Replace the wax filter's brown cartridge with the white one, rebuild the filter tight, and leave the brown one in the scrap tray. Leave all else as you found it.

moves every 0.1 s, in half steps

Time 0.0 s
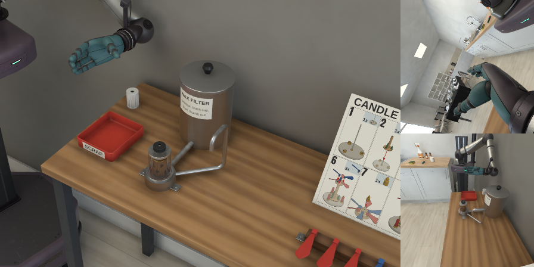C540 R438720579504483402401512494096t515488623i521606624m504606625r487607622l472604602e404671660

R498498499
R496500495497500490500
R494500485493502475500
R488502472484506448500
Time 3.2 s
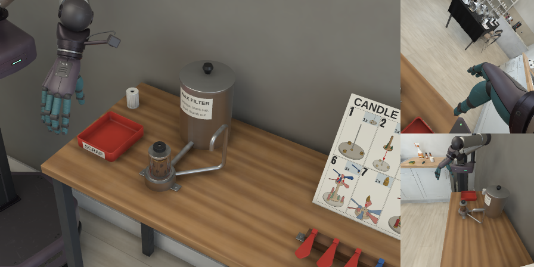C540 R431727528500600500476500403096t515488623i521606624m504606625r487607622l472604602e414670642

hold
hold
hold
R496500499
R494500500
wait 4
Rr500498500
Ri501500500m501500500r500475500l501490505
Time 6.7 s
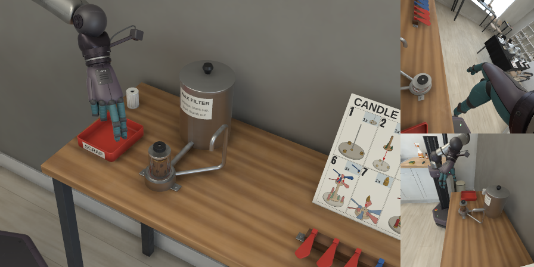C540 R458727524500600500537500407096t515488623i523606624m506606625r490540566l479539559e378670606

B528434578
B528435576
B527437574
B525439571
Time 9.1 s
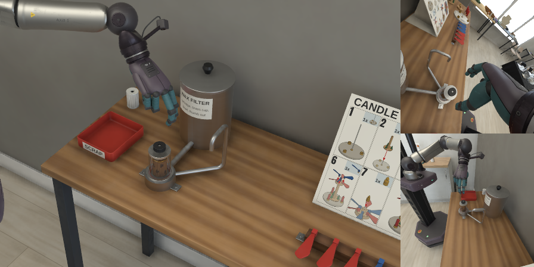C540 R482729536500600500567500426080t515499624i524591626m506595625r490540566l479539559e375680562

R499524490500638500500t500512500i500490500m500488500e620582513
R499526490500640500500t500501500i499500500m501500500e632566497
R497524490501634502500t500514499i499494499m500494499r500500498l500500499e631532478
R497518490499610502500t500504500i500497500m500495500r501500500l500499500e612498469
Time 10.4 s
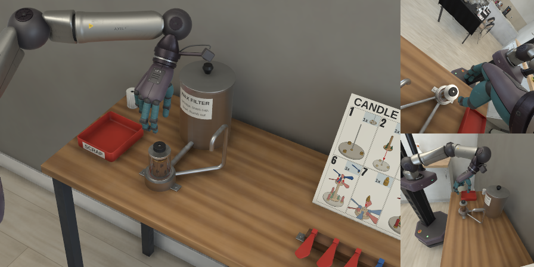C540 R482735535500600500455500411051t515514624i524580626m506580625r490540566l479539560e404687558

R499526496e500524500
R499542496e500540500
R499552498e500550500
R499548498e500550500
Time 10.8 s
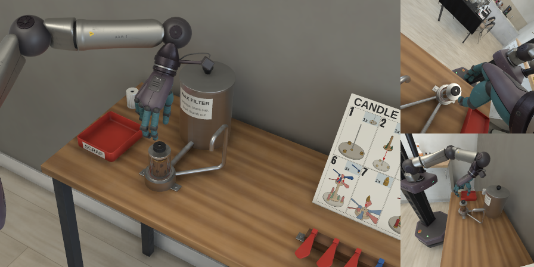C540 R482742535500600500455500411051t515514624i524580626m506580625r490540566l479539560e404692558

R499532498e501538498
hold
hold
hold
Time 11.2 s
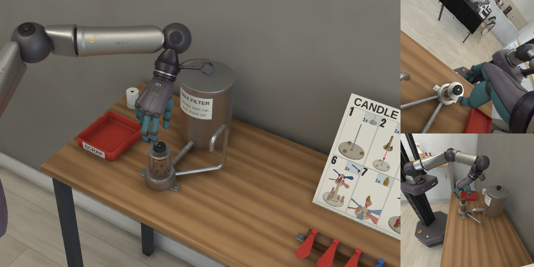C540 R482745535500600500455500411051t515514624i524580626m506580625r490540566l479539560e404697558

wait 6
R499502496500502500500t500501500i500499500m500499500
R499512496500508500500t500505500i500497500m500498500e507496496
R499524496500516500500t501519497i499491499m500491498r500500498l500500498e518492491
R499538498500522500500t500506499i500497499m500497499r501500500l500500499e521488486
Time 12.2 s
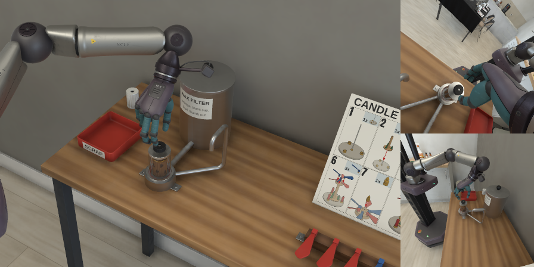C540 R482747535500600500451500413042t515520624i523576625m506577625r490540566l479539560e405696558

R499548498500524500500t501519496i499490498m500490498r500500498l500500498e525490485
R498548499500520500500t499491501i501503500m500502501r500500501l500500501
R499540496500516500500
R499526498i501506501
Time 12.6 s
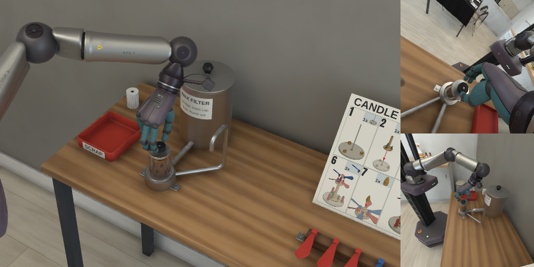C540 R482753535500600500442500418031t515526623i523572624m506573624r490540565l478539559e408696556

Rt500495501
hold
hold
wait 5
Rt500506500i500496500m500496500
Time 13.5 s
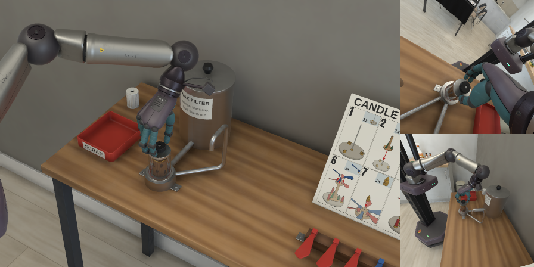C540 R482756535500600500440500420043t515518625i524576625m506576625r490540566l478539560e409696556

Re501490496
Rt500506500i500496501m500496501
Rt500505500i500496501m500496501
R497498497t500504500i500495500m500495500
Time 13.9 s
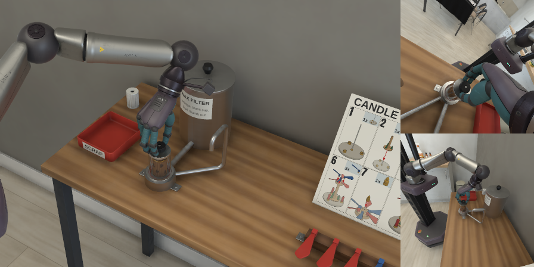C540 R482756535500600500440500420032t515524625i524572626m506571626r490540566l478539560e409695555

Rt500505500i500493500m500494500
Rt500499500i500493500m500494500
Ri500494500m500495500
Rt500507499i499497499m500498499
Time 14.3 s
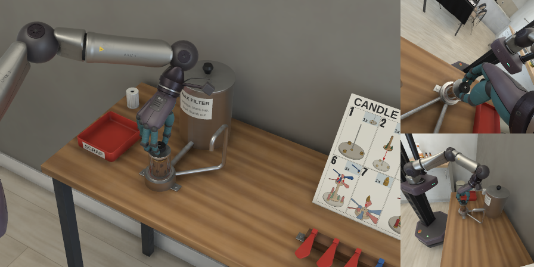C540 R482756535500600500440499420027t515523625i524565626m506566626r490540566l478539560e409695555

Rt501516496i499496498m500496497r500501498l501500498
Rt502523494i498493497m500493496r500500497
Ri499491497l501501497
R499498496500488500500t501520494i498489497m500491497r500500497e491486498
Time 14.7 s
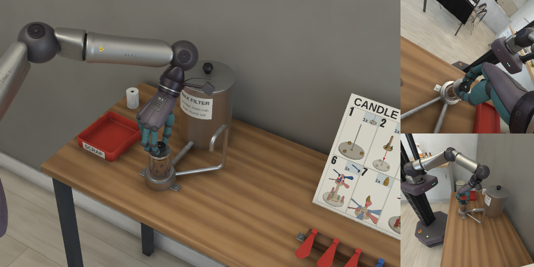C540 R482756535500600500440500420024t516527625i524566625m506566625r490540563l479540557e409695555

R499498496502464499500r500500497l501500498
R499498496502428499500r500500497l500500498
R498498499499390498500i499490497r500500497l500500498
R498498499499362498500
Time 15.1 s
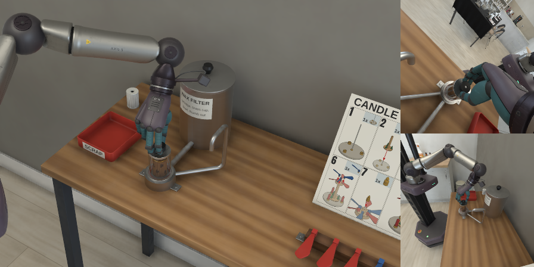C540 R482756535500600501468501405024t515527624i524566625m506566625r490540560l479540555e401690557

R498498499498348499500r500501497l500501498
R498496499498342499500
R498498499498340499500
R497498497499338498500r500501498l500501498
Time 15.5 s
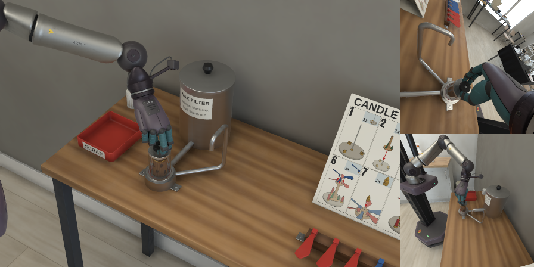C540 R482756535499600501559501419024t515527624i524566625m506566625r490541557l478541553e382676555

R497500497499338498500
R497500497499354498500
R498498499499382496500r499502499
R496498499501408496500
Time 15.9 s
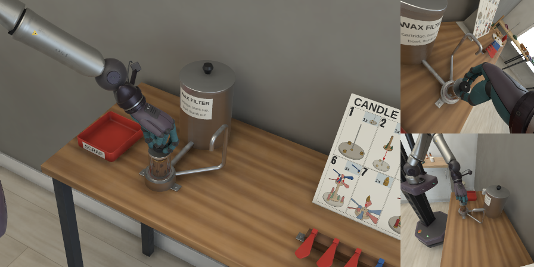C540 R482756535499600500599501484024t516527624i524566625m506566625r490543556l478542551e383653534

R496498499501424498500e560432373
R496498499502432499500
R498498499502436499500
R497498497502442499500e565470374
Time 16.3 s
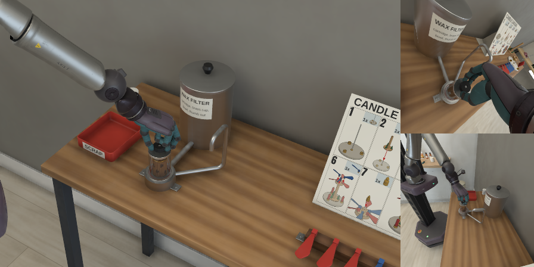C540 R482756535500600500598501522024t515528624i524566625m506566625r490543556l478542551e393643514

R497498497502444499500
R497498497502448499500
R497498497502448499500e556496393
R497498497502448501500
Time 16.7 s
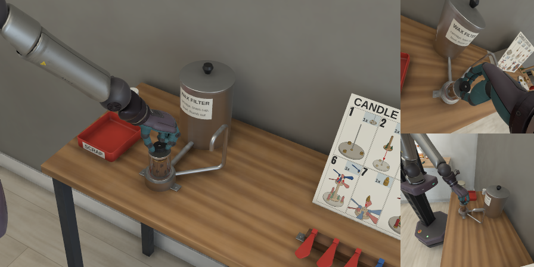C540 R482756534501600499587500549024t515528624i525567625m506567625r490543556l478542551e402641495

R498498499501438502500e554510408
R498498499501422502500e561520404
R498498499502408501500
R498498499502390501500e576542415
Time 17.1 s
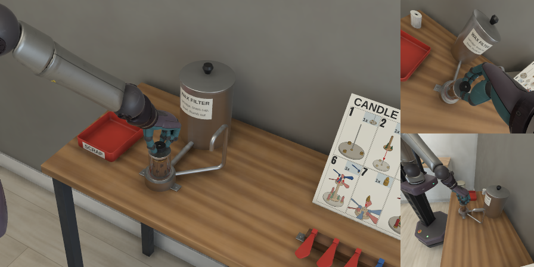C540 R482756535501600498559501581024t514528624i524567625m506567625r490543556l478542551e411643481

R498498499505370503500
R498498499503352503500
R499498496503344503500
R499498496502340501500e607590504
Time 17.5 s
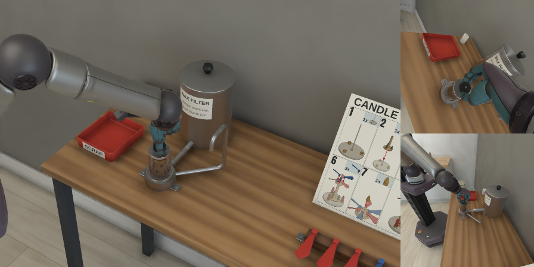C540 R482756535501600500483501598024t514527624i524565625m506566625r490543556l478542551e425653471

R499498496501340502500t504520495
R499498496501340502500
R497498497498340501500
R497500497498354501500
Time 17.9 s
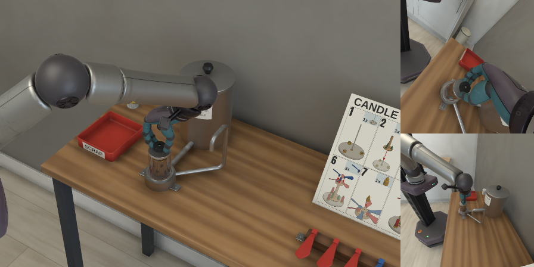C540 R482756535501600501412501548024t515527625i524565625m506566625r490543556l478542551e440667477

R497498497498378501500
R499498496499414502500
R499498496499450502500
hold
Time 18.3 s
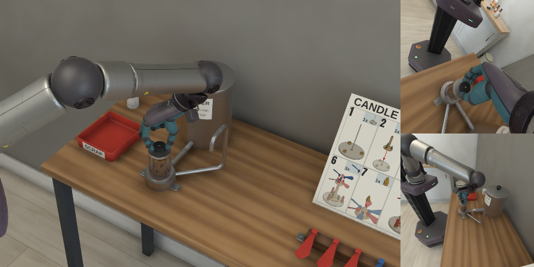C540 R482756535500600501400500505024t515527625i524565625m506566625r490543556l478542551e445674486

hold
hold
hold
Rt503515496i499493499m500494498
R497500497500508500500t501505499i499498499m500498499
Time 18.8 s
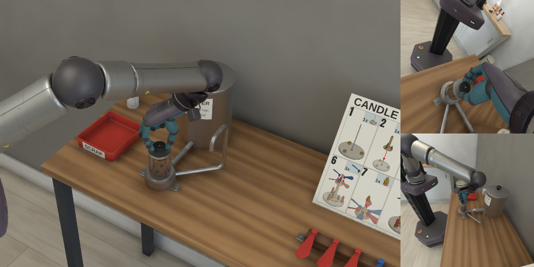C540 R482756535500600500400500501024t515526625i524566626m506566625r490543556l478542551e445674487

R499500496500528500500t500499500i500501500m500501500
R499500496500554500500t500497500i500503500m500503500
R499498496500592500500t501495500i500505500m500505500
R498498499500624500500t501492500i500509500m500509500r500498504l501498504
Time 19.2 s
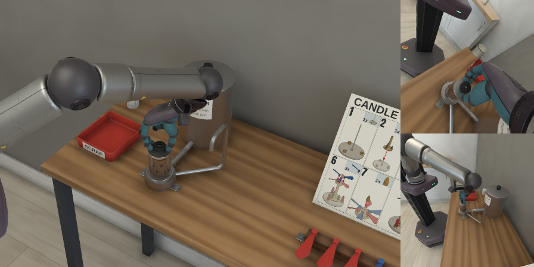C540 R482756535500600500405500533033t515522625i524570625m506570625r490543556l478542551e444672483

R498498499500648500500t500495500i500506500m500506500l500499503
R498498499502658499500r500498507l501498506
R499496498502662499500r500500504l500500503
R499496496502664499500t500501500r500500504l500500503e398406476
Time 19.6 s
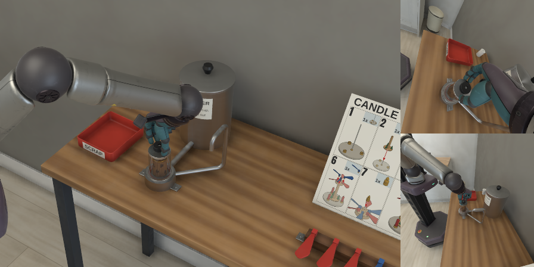C540 R482756535500600499462501592042t515518625i524574625m506575625r490541562l478540557e434660472

R499498496502664499500l500500502
R498498494502662499500r500500502
R498498492502648499500r500500502
R498498492502632499500l501500501
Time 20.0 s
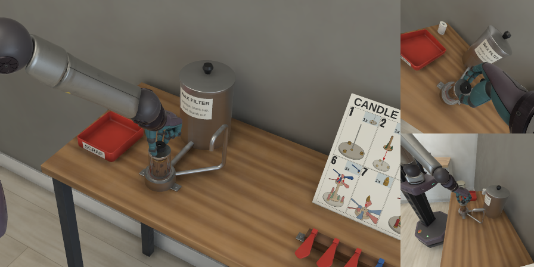C540 R482756535499600500544501590041t515519625i524574625m506575625r490541565l478539559e418647474

R498498494499616498500r500499501
R499498496499596498500i499500500e432470591
R499496498501576498500
R499494498501564498500
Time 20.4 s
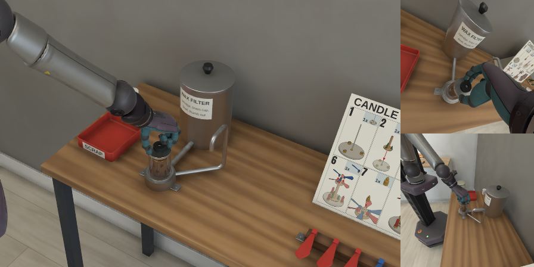C540 R481756534499600500583501556041t515519625i523575625m506575625r490540566l479540559e407641488

R499496498501556498500
R500494500499554498500e441504608
R500496500499552498500
R500496500499556498500
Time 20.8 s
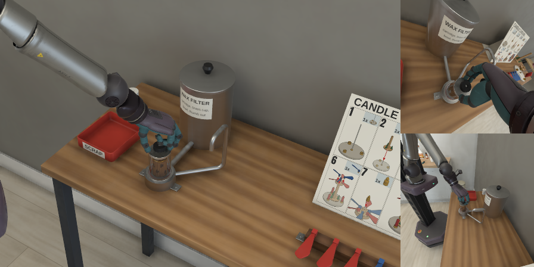C540 R481756534499600500596501529041t515519625i523575625m506575625r490540566l479540559e398641504

R500496500499560498500e429532625
R500494500499564498500
R500494500499566498500e433550618
R501494498499570498500
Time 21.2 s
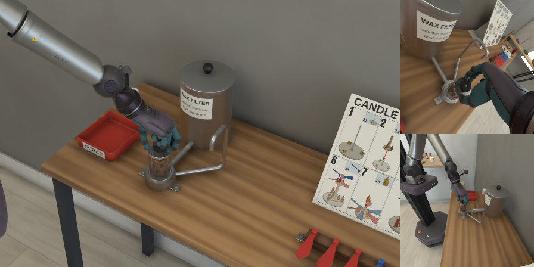C540 R481756535499600500600501494041t515519625i523575625m506575625r490540566l479540559e388647523

R502494499499596498500
R501496498499624498500
R501494502499646498500
R499494504499656498500
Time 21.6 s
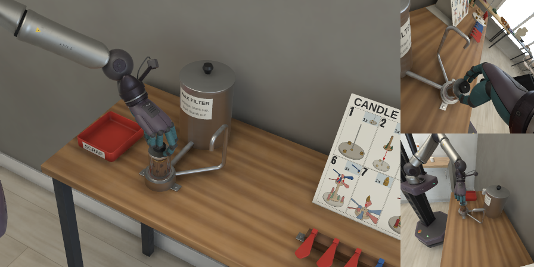C540 R482756535499600501575501434041t515519625i523575625m506575625r490540566l479540559e379665547

R499498502499658498500
R498502499498660501500
R499502496499662502500
R499502496499658502500
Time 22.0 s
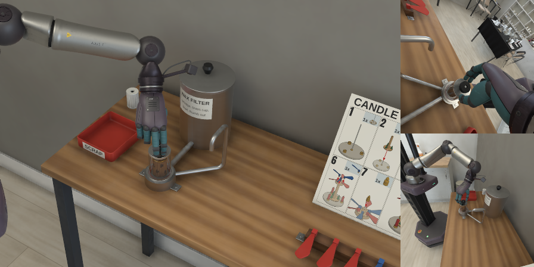C540 R482755535501600500496500400041t515519625i523575625m506575625r490540566l479540559e390685558

R499502496501638502500
R498502494501608504500
R498500494501570504500
hold
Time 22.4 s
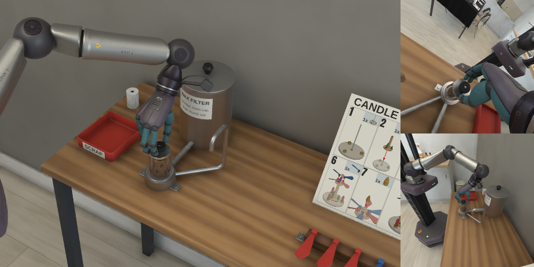C540 R482756535501600499443499418041t515519625i523575625m506575625r490540566l479540559e407692555

hold
hold
hold
hold
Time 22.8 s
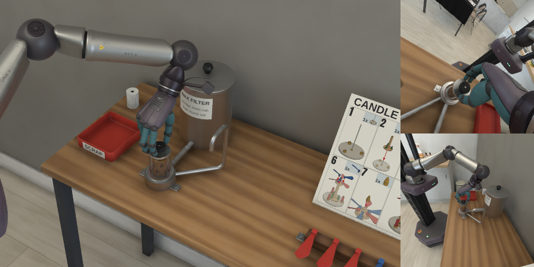C540 R482756535500600499440499420041t515519625i523575625m506575625r490540566l479540559e409692554

Rt500506500i500495500m500495500
R499498498502498499500
Rt500506500i500495500m500495500
R499498498502496499500t500506500i500495500m500495500
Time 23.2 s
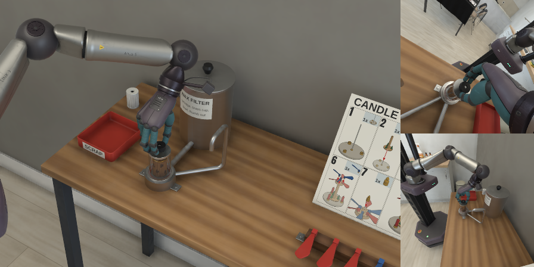C540 R482756535500600500440500420030t515525625i523569625m506570625r490540566l479540559e409692554

Rt500505500i500495500m500495500
R499500496500492500500t500501499i500495500m500495500
R497500497500476500500t500504499i500498500m500499500
R498500499500452500500t500510498i500497499m500498499r500500499l500500499e457496518
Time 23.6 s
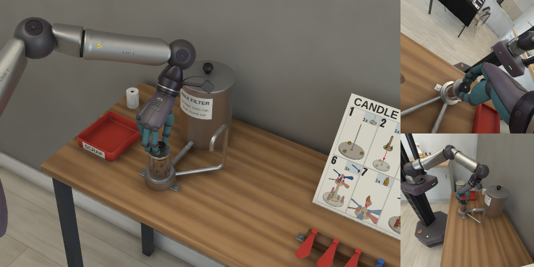C540 R482756535500600500447500415026t515525625i524567626m506567626r490540566l479540559e408691554

R498500499500414500500t501515496i499495498m500496498r500500497l500500497
R498498499500378500500t501516496i499494498m500495498
R497498497500354500500t500514496i499493498m500494498r500500497
R497498497498344499500r500500497l501501498
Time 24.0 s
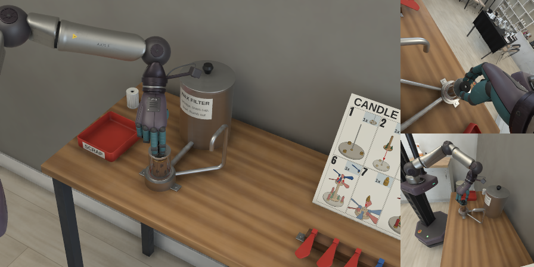C540 R482756535500600501508501400024t516528624i524567625m506567625r490540562l478540556e393686558

R497498497498340499500l501501498
R497498497498338499500r500500497l501501498
R497498497499338498500
R497500497499344498500r500501497l500500498
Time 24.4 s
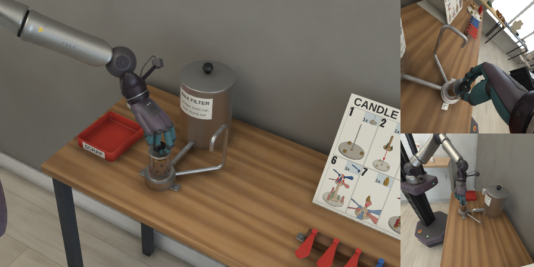C540 R482756535498600501583502444024t515527624i524567625m506567625r490540559l479541554e379667549

R497498497499368496500
R497498497501396496500
R498498499501418496500m500495498r500501498l500501498
R498498499501428498500e562440373
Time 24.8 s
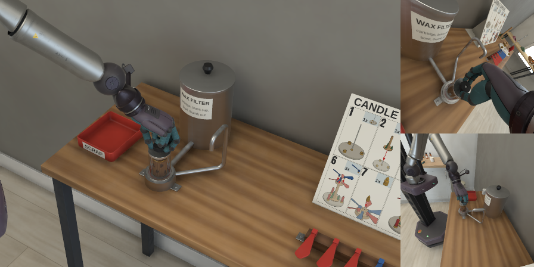C540 R482756535499600499600501499024t516528624i524567625m506567625r490541557l478541552e387648526

R498498499502434499500
R497498497502438499500r500502499e565466374
R499498496502442499500
R497498497502446499500
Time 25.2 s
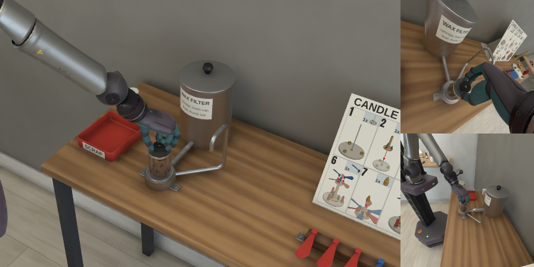C540 R482756535499600499595501533024t515528624i524567625m506567625r490543556l478542551e397642506

R497498497502446499500e558492386
R497498497502448499500
R499498498502444499500
R499498498502430499500e556516404
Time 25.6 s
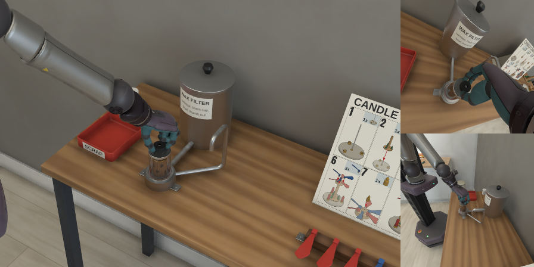C540 R482756534500600499581500559024t515528624i524568625m506567625r490543556l478542551e405641490

R499498498502414501500
R499498498502398501500
R499496498502378501500
R499496498502360501500
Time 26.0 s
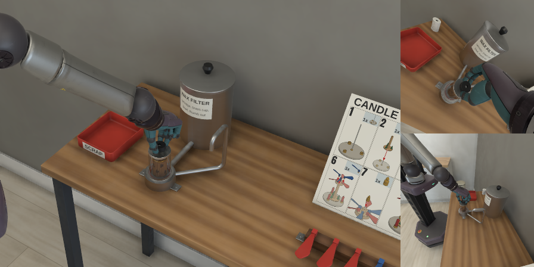C540 R482756535500600498535501594024t515528624i524567625m506567625r490543556l478542551e415645476

R499498498502348501500
R499498498502344501500
R499498496502340501500
R499498496501340502500
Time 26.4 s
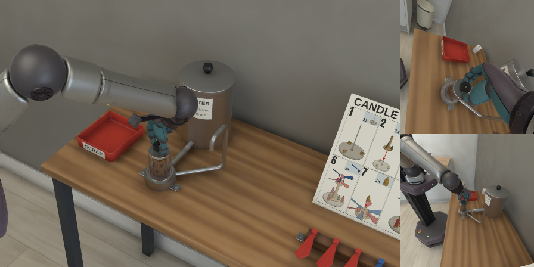C540 R482756535501600500451501587024t515527624i524567625m506567625r490543556l478542551e432658471

R497498497499340502500
R498498499499344502500
R498498499499364502500
R498498499499392502500
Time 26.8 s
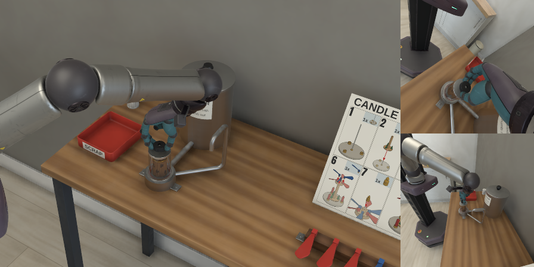C540 R482756535501600501403500524024t515527624i524567625m506567625r490543556l478542551e444671480

R498498499498432501500
R498498499498464501500
hold
hold
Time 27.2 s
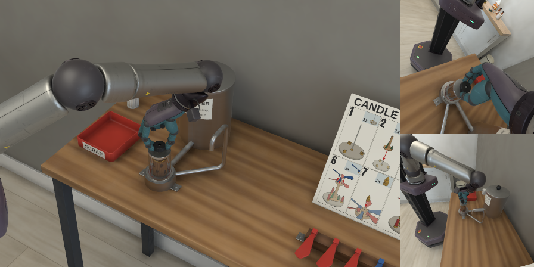C540 R482756535500600500400500502024t515527624i524566625m506567625r490543556l478542551e446675485

hold
hold
R497498497500502500500t501507498i500497499m500497499
R497498497500508500500t500501500i500499500m500499500
R497498497500526500500t500498500i500502500m500502500
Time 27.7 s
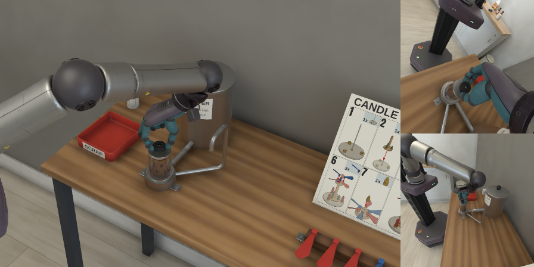C540 R482755535500600500400500503026t514525624i524567625m506567625r490543556l478542551e446675485

R499498496500552500500t500496500i500505500m500505500
R499500496500590500500t501493500i500508500m500508500r500499502l500499501e477464454
R499498498500624500500t501493500i500506500r500496503l501497503
R498498499500646500500t501496500m500503500r500499505l501498505
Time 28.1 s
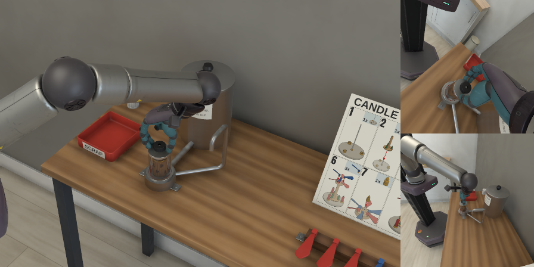C540 R482756535501600500414501550041t515519624i524574625m506575625r490541558l478540553e443670479

R498496499502658501500t500499500r500499504
R499498496502662501500t500501500r499501505l500500502
R499498496502662499500r500499505l500500502
R499498496500662500500
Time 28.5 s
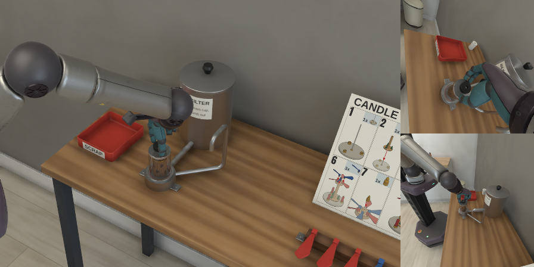C540 R482756535500600500483500599041t515519624i524574625m506575625r490540564l478539557e430656471

R499498496500660500500r500500502l500500502
R498498494501646498500r500500501
R498500494501630498500l500500502
R496498495501616498500
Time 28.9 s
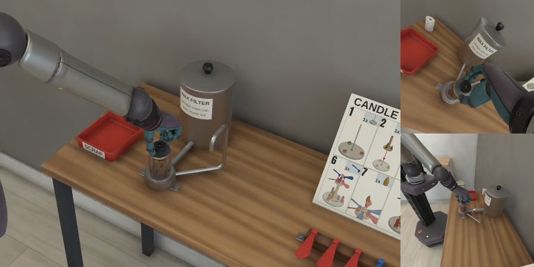C540 R482756534499600500559501581040t515519624i524574625m506575625r490540566l478539559e414645476

R498498499501594498500
R498494501501576498500l501500501
R500494500499562498500e444488596
R500496500499556498500
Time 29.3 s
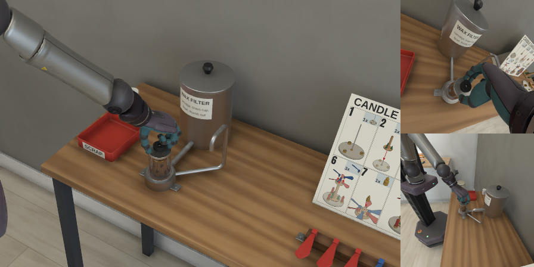C540 R482756534499600500587501549040t515519624i524574625m506575625r490540566l479539560e404641492

R500496500499554498500
R498496501499554498500e439512610
R498496501499556498500
R499496498499560498500
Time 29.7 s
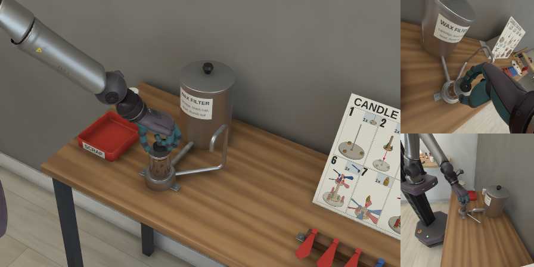C540 R481756535499600500598501521040t515519624i524574625m506575625r490540566l479539560e396642509

R502494499499562498500e429542627
R502494499499564498500
R502494499499570498500
R501496498499596498500
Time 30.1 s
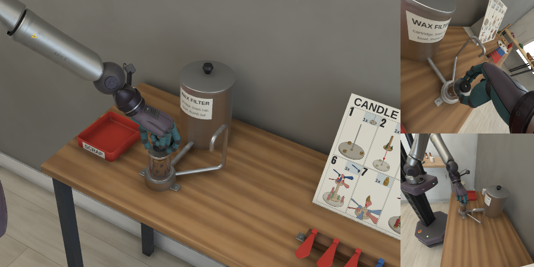C540 R482756534499600500599501490040t515519624i524574625m506575625r490540566l479539560e385649529

R500494500499624498500e435642663
R501494502499644498500
R499494502499656496500
R498498501499660498500
